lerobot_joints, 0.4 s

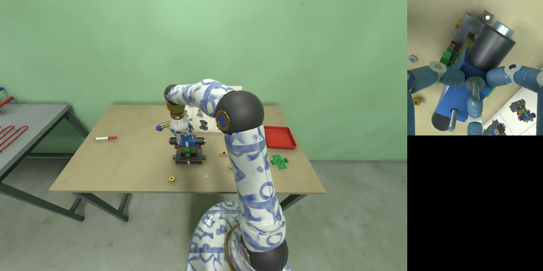R joints -20 31 16 86 -9 63 38, 498 263 177, 1 1 -100, 100 -1 1, 28, tips 0 -22 132, 19 11 133, -19 11 132. Torso joints 569. Base. Head 0 48. Camera 19 151 732, 67 0 -74, 0 -100 0
{"j1.pos": -19.9, "j2.pos": 31.5, "j3.pos": 15.8, "j4.pos": 85.8, "j5.pos": -8.9, "j6.pos": 63.4, "j7.pos": 38.0, "grip.pos": 20, "thumb_x.pos": 0.0, "thumb_y.pos": -21.6, "thumb_z.pos": 132.2, "index_x.pos": 19.3, "index_y.pos": 11.4, "index_z.pos": 132.7, "middle_x.pos": -19.0, "middle_y.pos": 11.0, "middle_z.pos": 132.5, "t1.pos": 569.0, "forward.pos": 0.0, "left.pos": 0.0, "turn_left.pos": 0.0, "pan.pos": 0.1, "tilt.pos": 48.1}

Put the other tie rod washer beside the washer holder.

{"j1.pos": -19.9, "j2.pos": 31.5, "j3.pos": 15.8, "j4.pos": 85.8, "j5.pos": -8.9, "j6.pos": 63.4, "j7.pos": 38.0, "grip.pos": 12, "thumb_x.pos": 0.0, "thumb_y.pos": -15.9, "thumb_z.pos": 132.2, "index_x.pos": 13.9, "index_y.pos": 8.2, "index_z.pos": 132.7, "middle_x.pos": -13.7, "middle_y.pos": 8.3, "middle_z.pos": 132.4, "t1.pos": 569.0, "forward.pos": 0.0, "left.pos": 0.1, "turn_left.pos": 0.0, "pan.pos": 0.1, "tilt.pos": 48.1}
